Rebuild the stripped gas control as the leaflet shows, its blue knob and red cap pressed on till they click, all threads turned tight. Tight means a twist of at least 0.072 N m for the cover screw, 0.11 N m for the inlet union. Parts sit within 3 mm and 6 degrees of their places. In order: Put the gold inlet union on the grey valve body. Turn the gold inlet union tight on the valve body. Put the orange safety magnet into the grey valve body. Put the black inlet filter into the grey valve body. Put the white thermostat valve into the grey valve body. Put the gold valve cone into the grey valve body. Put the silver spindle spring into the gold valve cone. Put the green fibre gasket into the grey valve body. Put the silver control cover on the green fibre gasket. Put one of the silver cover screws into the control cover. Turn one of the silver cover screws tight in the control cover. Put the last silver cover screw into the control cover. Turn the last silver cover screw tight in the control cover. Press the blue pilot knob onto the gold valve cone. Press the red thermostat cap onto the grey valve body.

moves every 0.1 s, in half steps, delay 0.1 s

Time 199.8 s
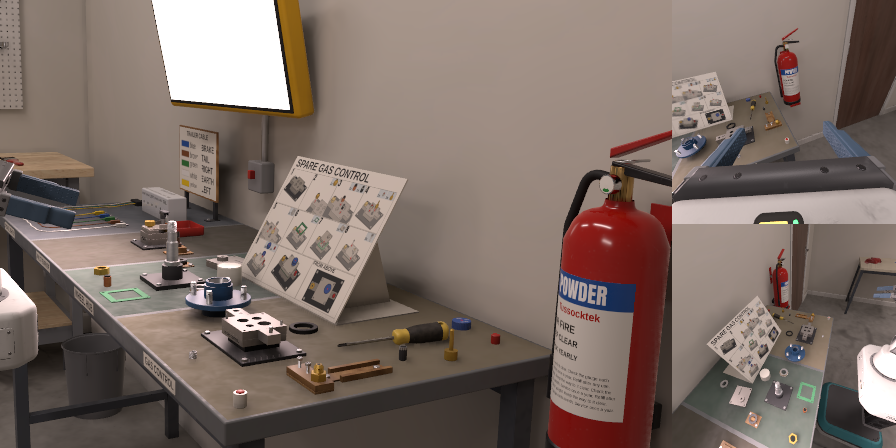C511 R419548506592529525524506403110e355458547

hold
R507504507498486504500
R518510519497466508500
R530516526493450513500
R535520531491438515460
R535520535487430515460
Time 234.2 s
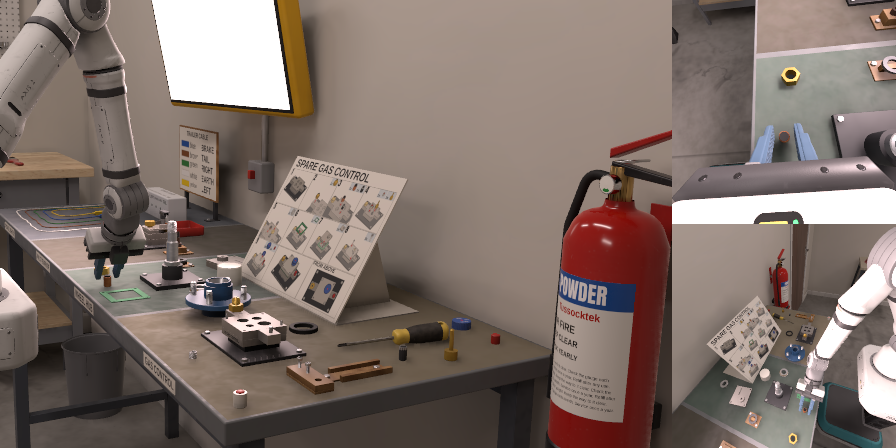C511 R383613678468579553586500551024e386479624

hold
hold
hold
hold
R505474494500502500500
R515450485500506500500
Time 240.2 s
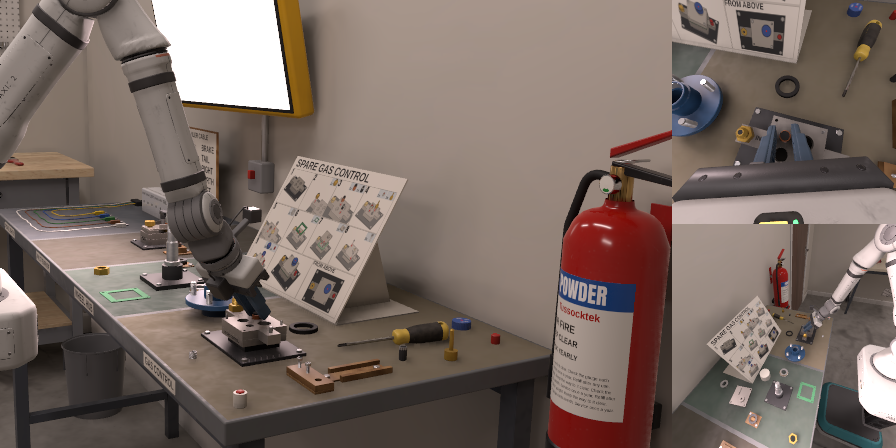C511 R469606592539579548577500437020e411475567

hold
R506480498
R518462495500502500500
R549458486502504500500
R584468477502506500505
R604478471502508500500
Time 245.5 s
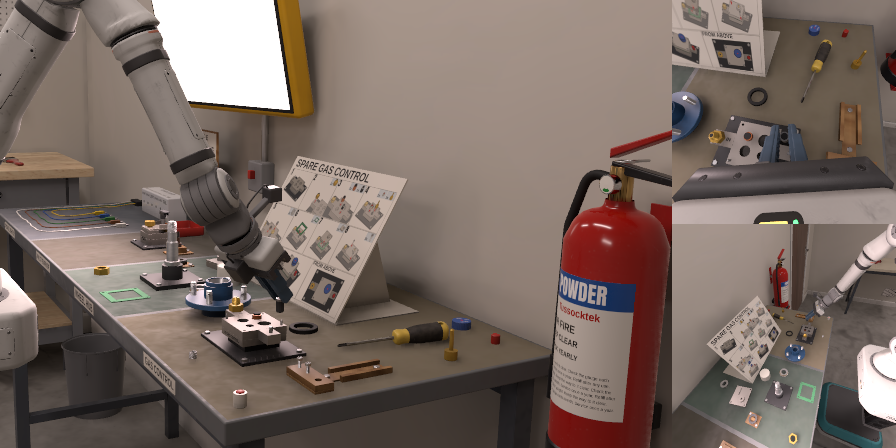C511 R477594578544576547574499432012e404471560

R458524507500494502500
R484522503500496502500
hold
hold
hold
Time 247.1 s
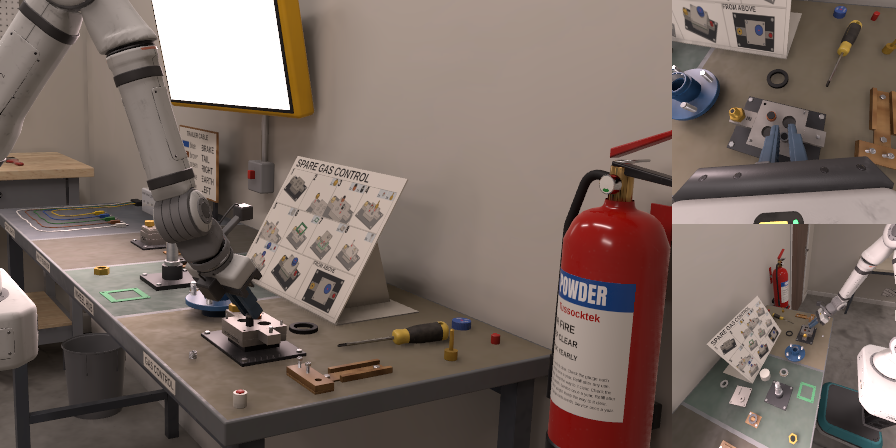C511 R467603582540577550577500436012e407473560

hold
R500508500
R500514500
R500518500
R500520500
R500522500
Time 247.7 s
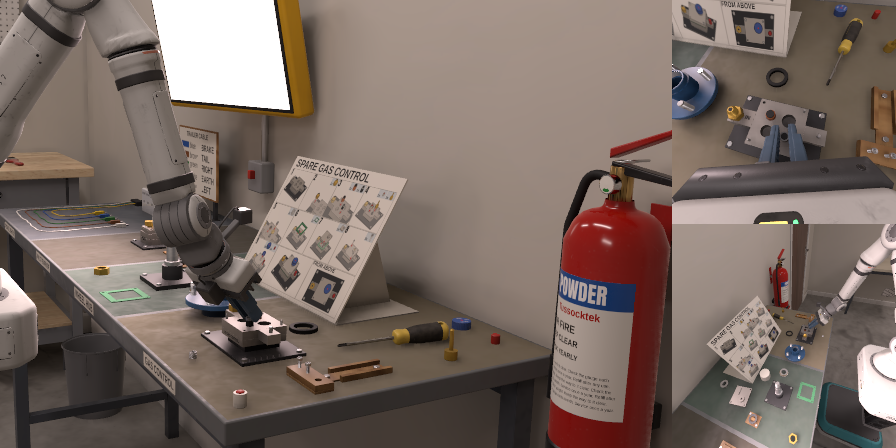C511 R467605582541577550577500436012e409474560

R500524500
hold
hold
hold
R500518500
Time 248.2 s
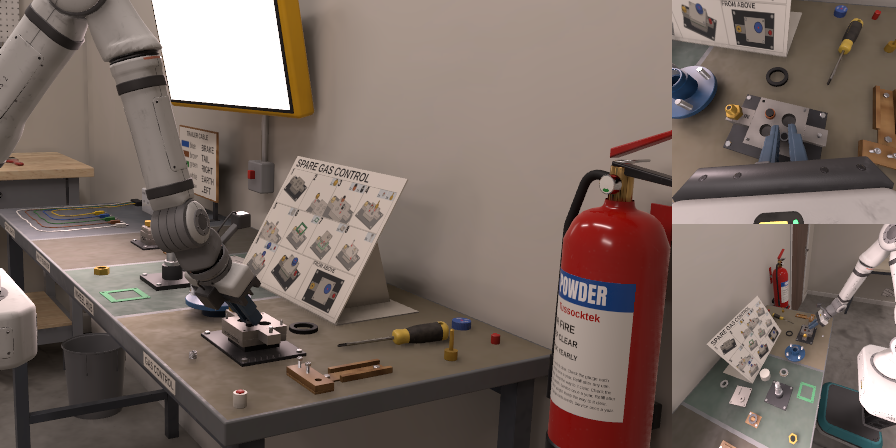C511 R467606582542575551577500437012e411475559

R500512500
R500506500
R500502500498500502510
R500500498498500502506
hold
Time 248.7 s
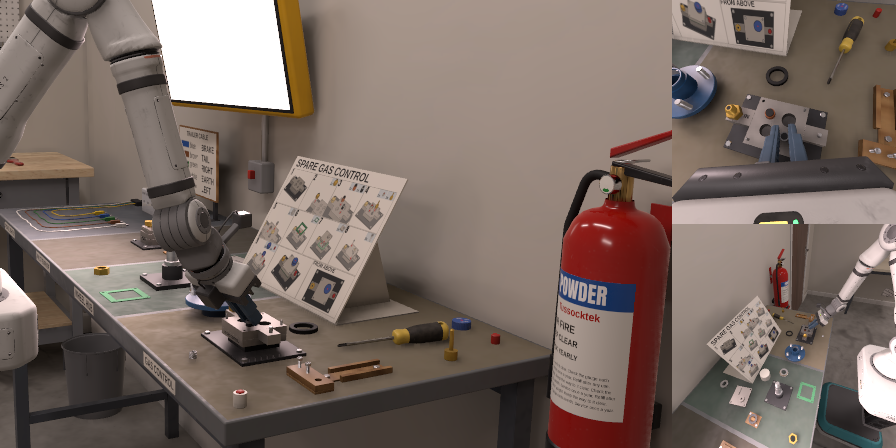C511 R467606582541576550577501437014e410475559

R500500500
hold
hold
R499478490500502500500
R500458474500508500500
R503458436500518500500
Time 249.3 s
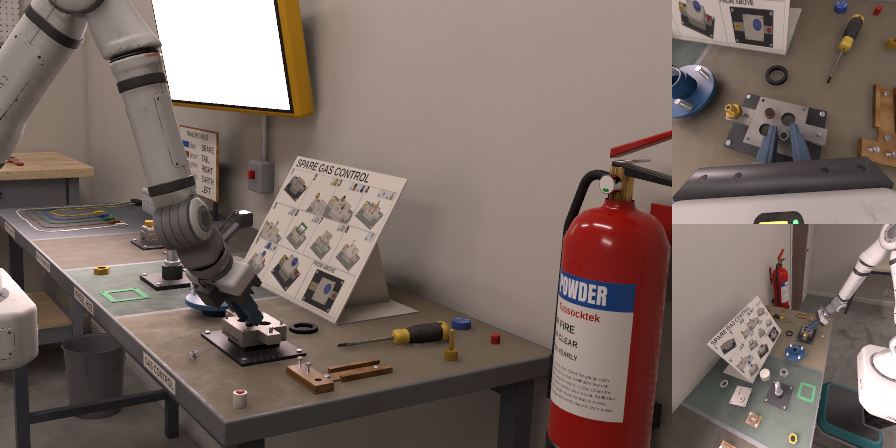C511 R467604581540577549577501436018e408474559

R506472399498526500513
R506482379498530500500
R504488377498530502500
R506496375498532502500
R508506375498532502500
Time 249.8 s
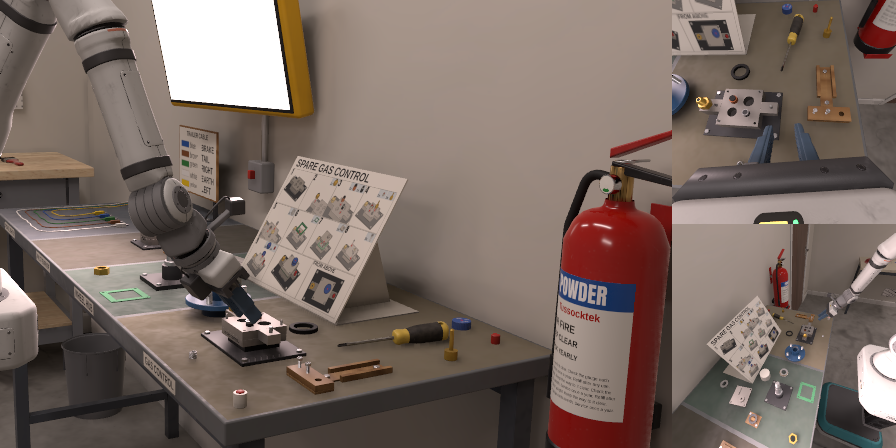C511 R468597555550578538560500420031e399469550

R504514377498532502500
R503518387498530500500
R501526420498522500500
R502532454498512502500
R503522482
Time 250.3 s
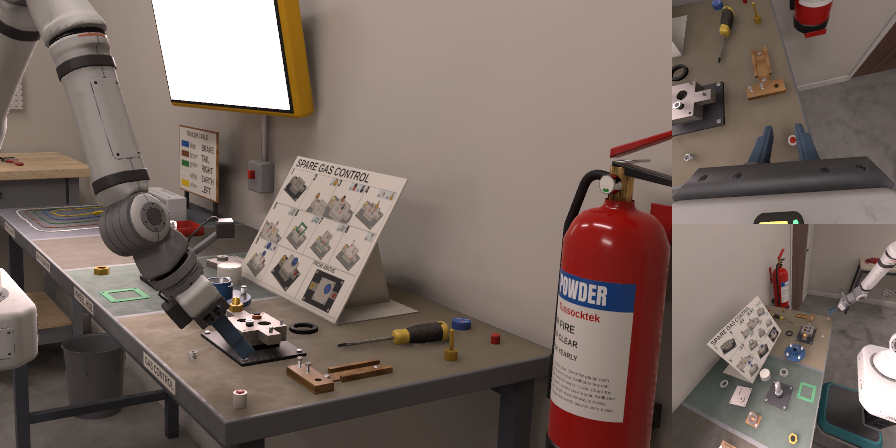C511 R469600526558578523537500407031e399473537

R502508496500502500500
hold
hold
R500500500
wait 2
R502522502
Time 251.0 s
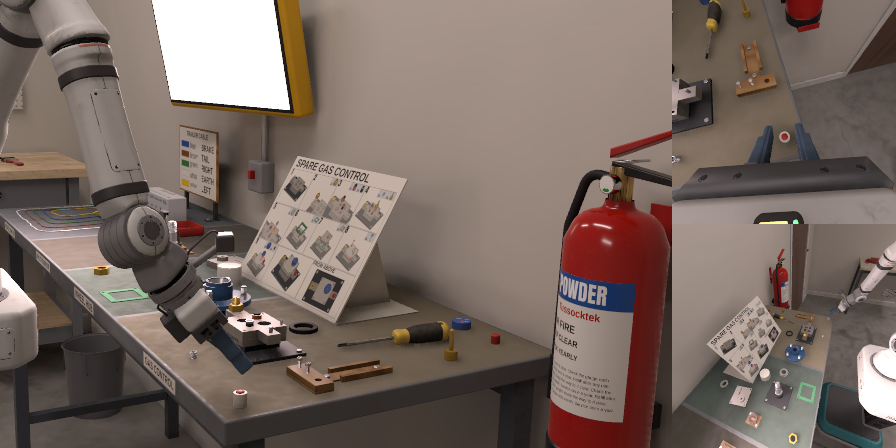C511 R469603523558579522535500406031e401475535

R504542504
R504546504
R502538504
R500522502
hold
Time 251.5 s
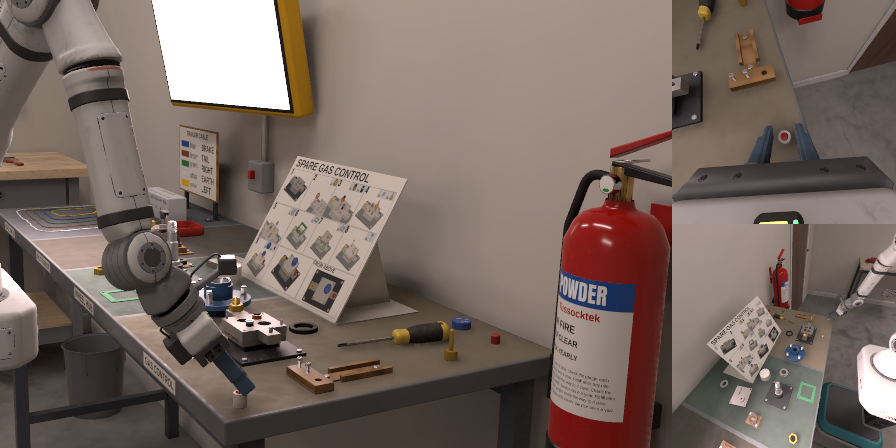C511 R470612524558579522535500406031e407481532

hold
hold
R500500500500500500469
hold
hold
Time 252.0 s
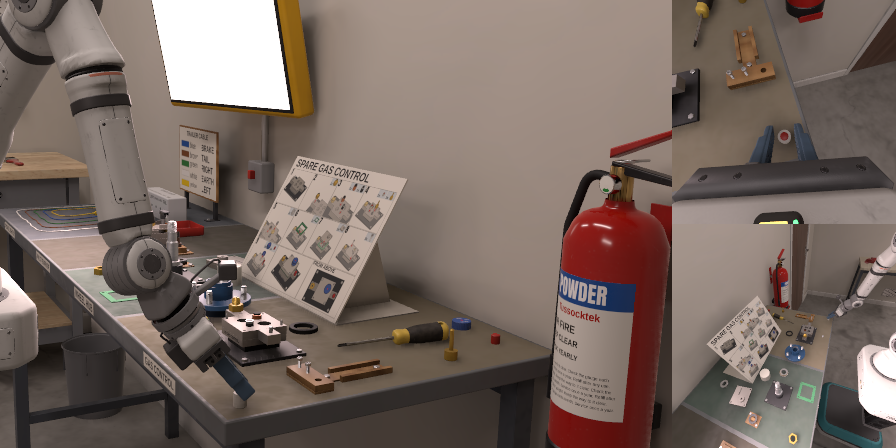C511 R470613524558579522535500406024e407481532

hold
hold
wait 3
R499478508500498500500
R498458520500496500500
R494450553500488500500
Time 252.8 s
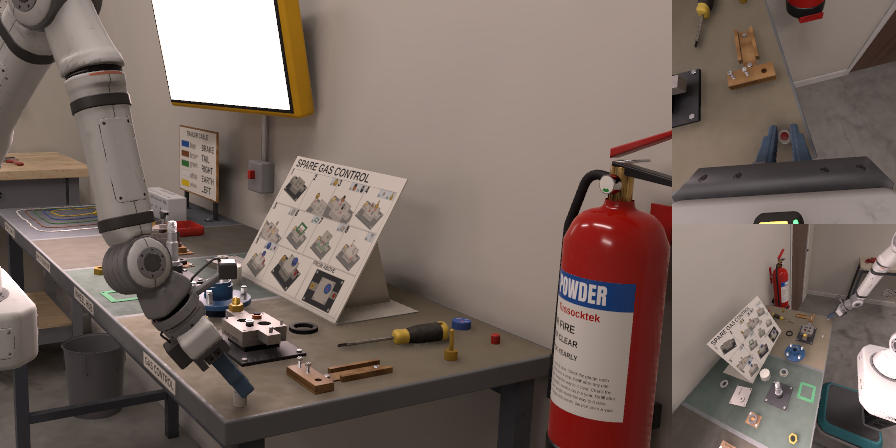C511 R470611524558579522535500406017e406480533

R491452585500480500500
R488456603500474500500
R487460609500474500500
R487466609502474500500
R485472612502472500500
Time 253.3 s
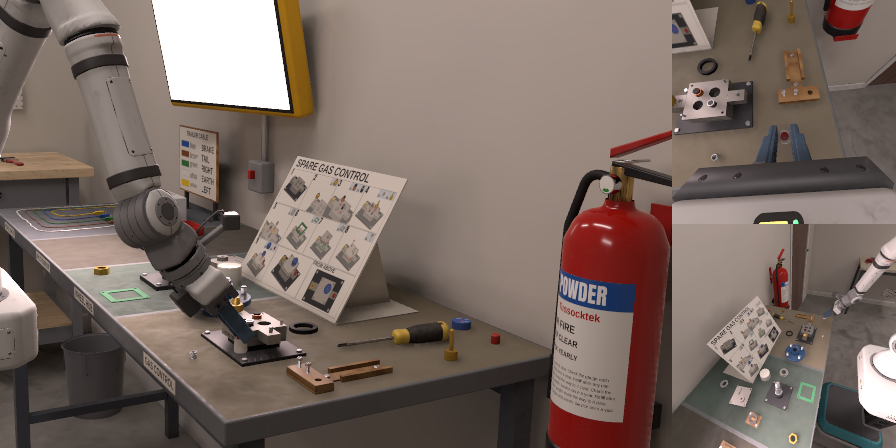C511 R467599546553579531551500414017e399470547

R485480614502472500500
R485486614500472500500
R487490611500474500500
R486496601502476500500
R490510571502482500500
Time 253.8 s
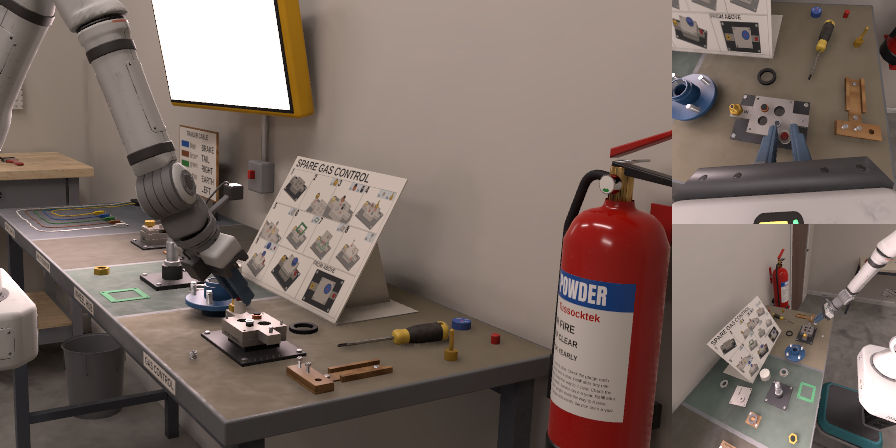C511 R464594577543579543571500430018e396466561

R495524539502490500500
R499520514
hold
hold
hold
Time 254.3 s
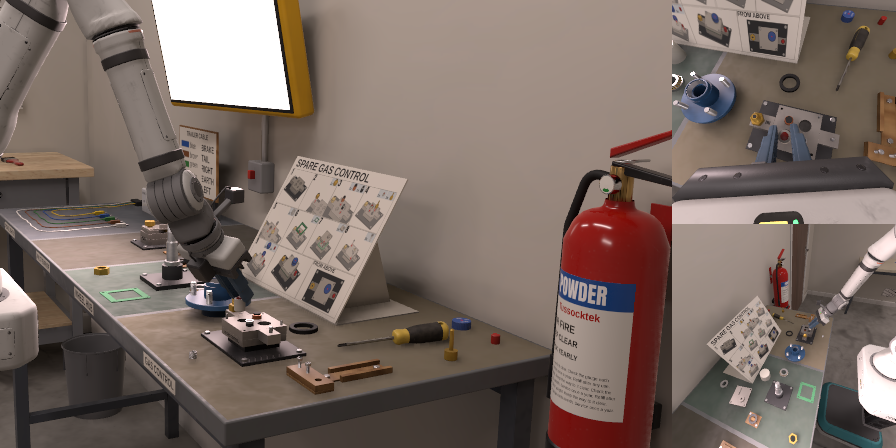C511 R462597587539579548577500436017e400468564

hold
hold
hold
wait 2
R504512506498500500500
R509526511
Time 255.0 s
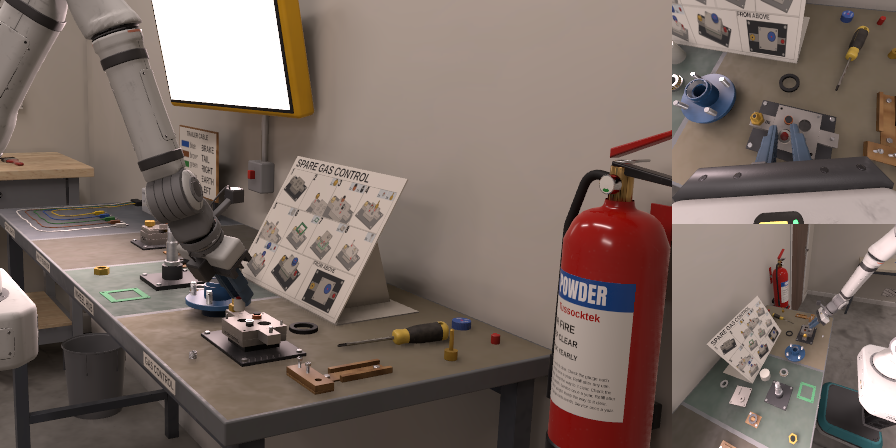C511 R462597587539579548577500436017e400468564

R507530509
R502522504
R498510500
hold
hold
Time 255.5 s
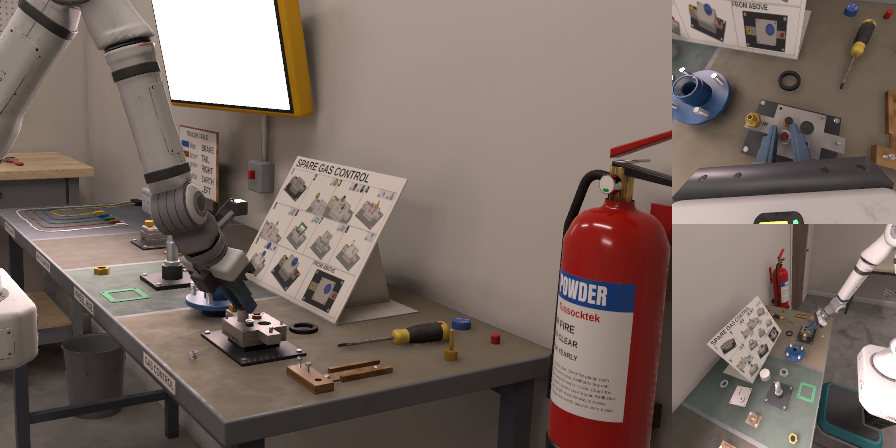C511 R464603589540579547577500436017e405471565

R498510500
R498516500
R500520500
R500524500
R500528500
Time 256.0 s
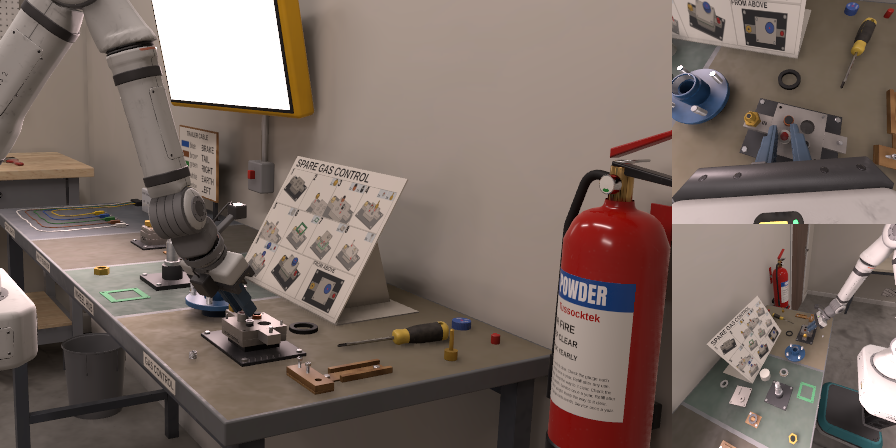C511 R464604589540578548577500436017e407472565

R498530500
R498524500
hold
hold
R498518500
R498512500
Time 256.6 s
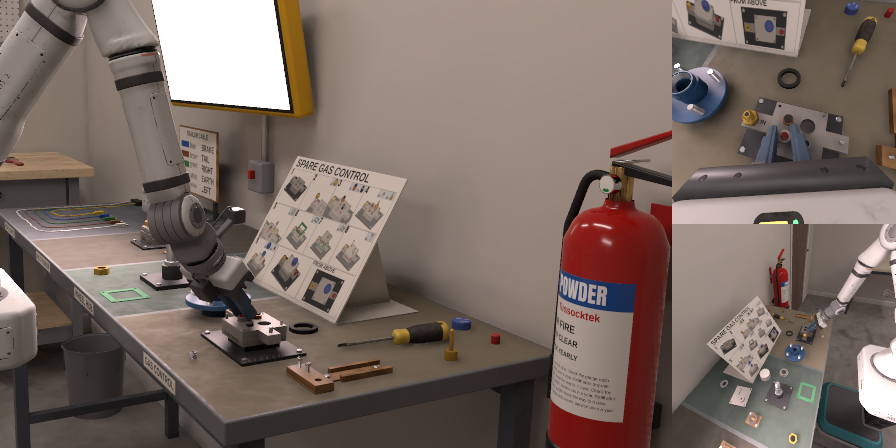C511 R464606589541577548577499436018e409474564

R498506500
R498502500498500504510
R498500500498500502506
hold
R500500500
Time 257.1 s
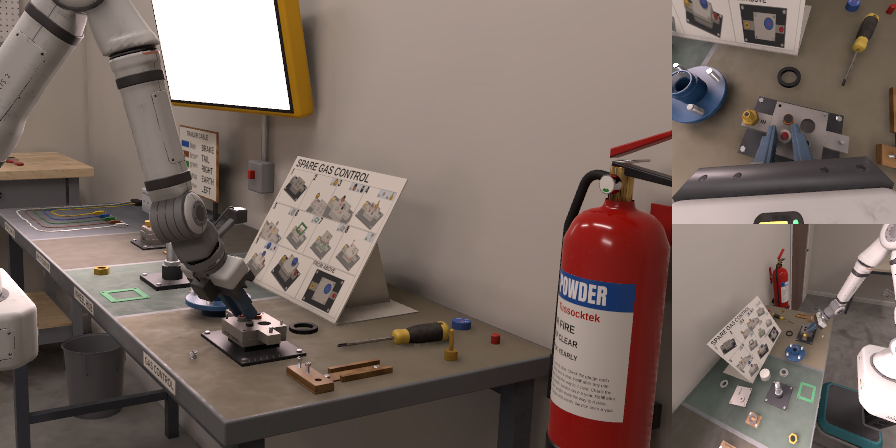C511 R464606589540579547577500436023e408473565

hold
hold
hold
R504478500
R516458497
R548454492502502498500
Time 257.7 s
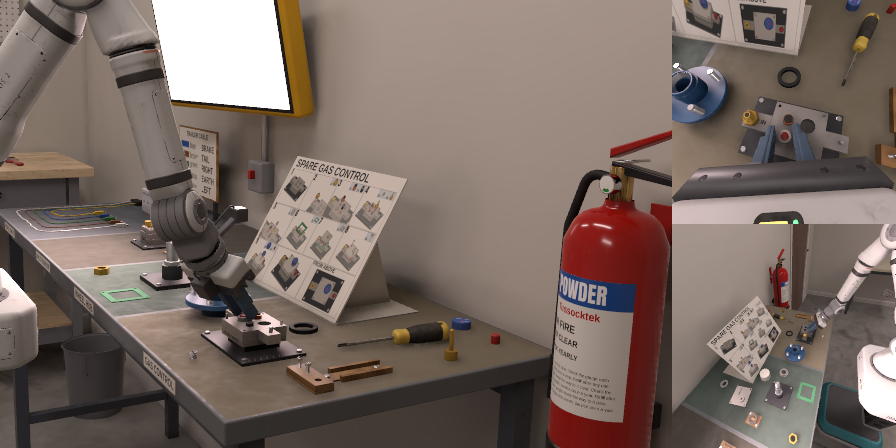C511 R464604589539579547577500436024e407472565

R583462489504504498500
R605472487504506498500
R609476485504506498500
R609480483504506496500
R611484483504508496500
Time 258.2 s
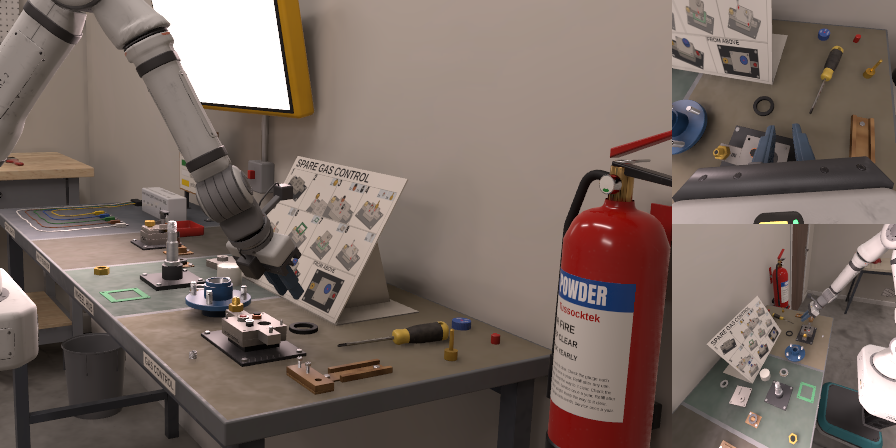C511 R486595586542577548574500433024e409473564

R613488485504508496500
R611492485504508496500
R611500483504508496500
R611504483504506496500
R613508485504506496500
